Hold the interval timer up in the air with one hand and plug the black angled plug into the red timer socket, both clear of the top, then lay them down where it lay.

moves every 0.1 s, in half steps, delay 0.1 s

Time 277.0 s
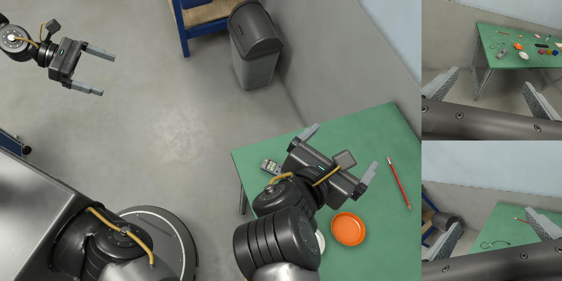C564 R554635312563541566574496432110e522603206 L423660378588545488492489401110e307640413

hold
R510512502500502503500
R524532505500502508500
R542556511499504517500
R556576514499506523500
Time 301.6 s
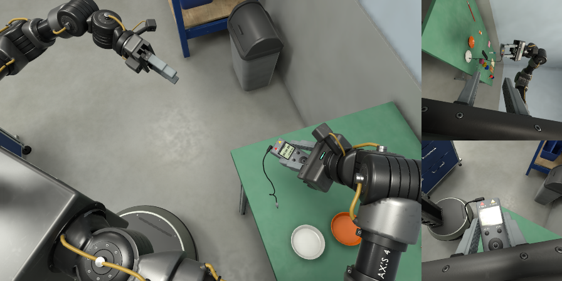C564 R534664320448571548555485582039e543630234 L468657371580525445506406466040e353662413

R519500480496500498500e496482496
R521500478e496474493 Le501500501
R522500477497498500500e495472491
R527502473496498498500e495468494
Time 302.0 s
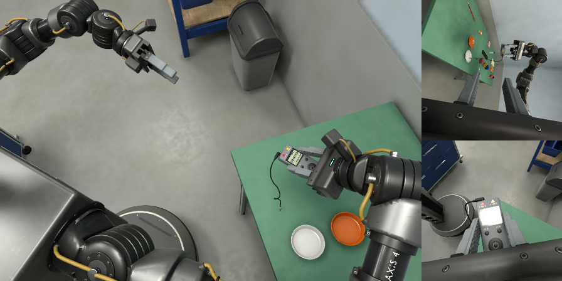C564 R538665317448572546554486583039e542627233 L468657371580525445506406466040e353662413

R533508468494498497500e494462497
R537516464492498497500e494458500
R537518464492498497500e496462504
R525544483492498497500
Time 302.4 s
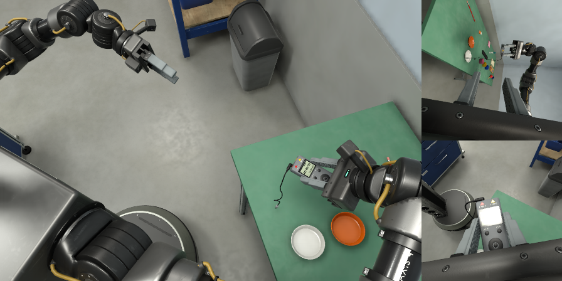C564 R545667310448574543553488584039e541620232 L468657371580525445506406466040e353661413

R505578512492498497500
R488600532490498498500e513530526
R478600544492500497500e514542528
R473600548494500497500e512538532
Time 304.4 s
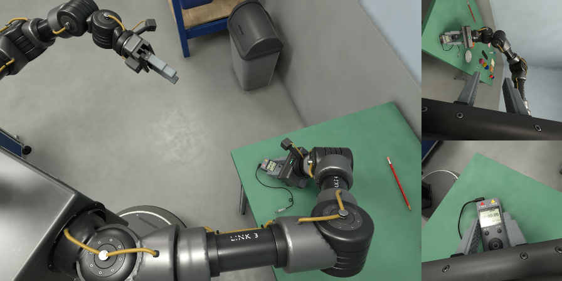C564 R534738339451583528549500587039e546641272 L468657371580525445506406466040e353662413

hold
hold
hold
hold
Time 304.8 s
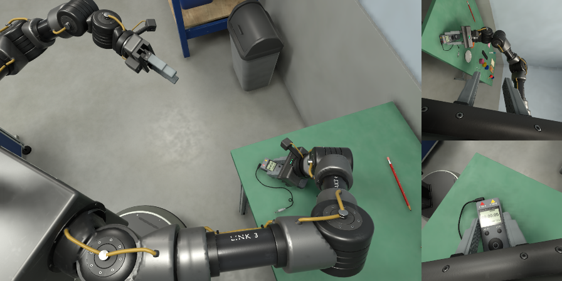C564 R534738339451583528549500587039e546641272 L468657371580525445506406466040e353662413

hold
hold
hold
hold
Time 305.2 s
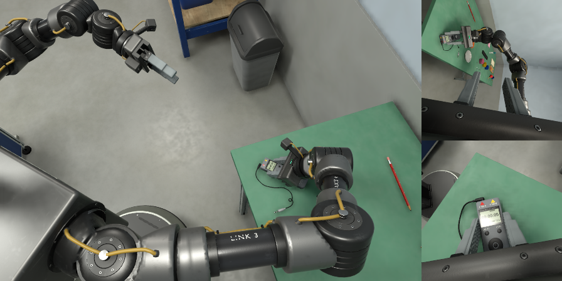C564 R534738339451583528549500587039e546641272 L468657371580525445506406466040e353662413

hold
hold
hold
hold
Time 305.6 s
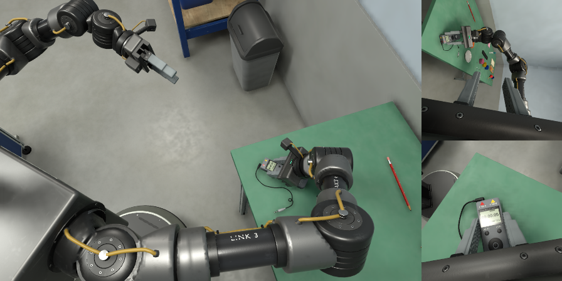C564 R534738339451583528549500587039e546641272 L468657371580525445506406466040e353662413

hold
R500500500500500500521
hold
hold
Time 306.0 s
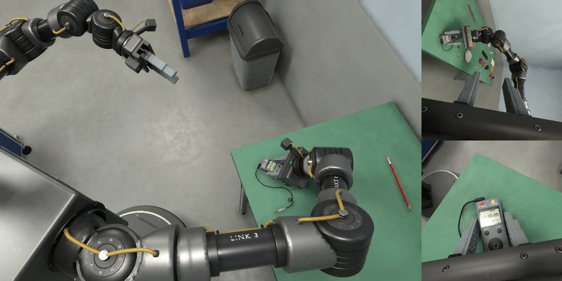C564 R534738339451583528549500587051e546641272 L468657371580525445506406466040e353662413

L500500500
R501492499500500500507
R504476496
R510454493500500500507
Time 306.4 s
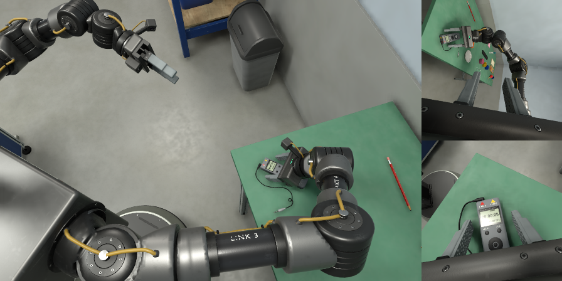C564 R535737339451583528549500587067e546641272 L468657371580525445506406466040e353662413

R516434491
R519420488500500500506
R521418487
R518428490
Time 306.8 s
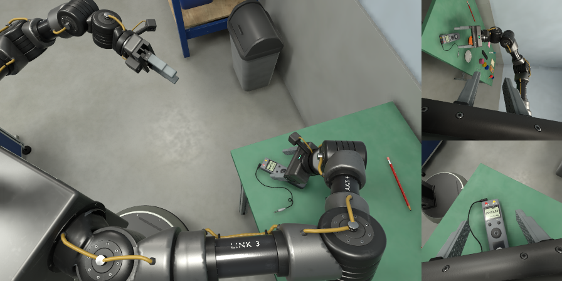C564 R538723337451583528550499587080e547634267 L468657371580525445506406466040e353662413

R515446492
R509466495
R504484499
hold
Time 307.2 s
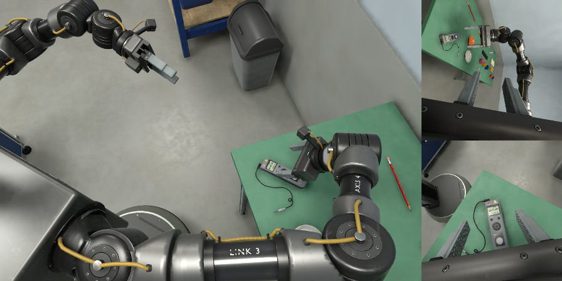C564 R541713336451583528550499587080e547629263 L468657371580525445506406466040e353662413

hold
hold
hold
hold
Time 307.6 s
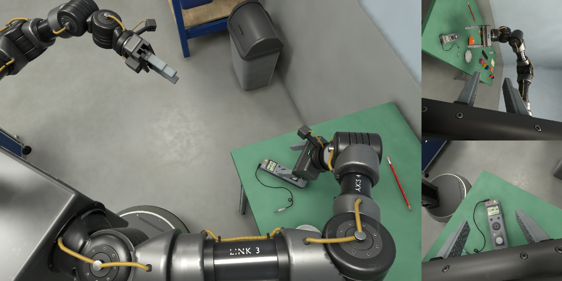C564 R541713336451583528550500587080e547629263 L468657371580525445506406466040e353662413

hold
hold
hold
hold
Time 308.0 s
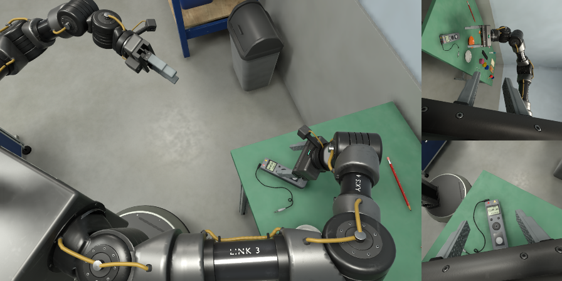C564 R541713336451583528550500587080e547629263 L468657371580525445506406466040e353662413

done
